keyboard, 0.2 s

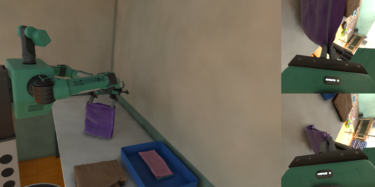R -157 640 1476, -13 70 -70, -13 -72 -68, 8. L -341 638 1511, -14 69 -70, -14 -72 -68, 8. Base. Camera 889, 3 32 95, 99 -11 0

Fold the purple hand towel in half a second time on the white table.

R> d3 f3 w14 x4 L> d3 f3 w13 i1 x2
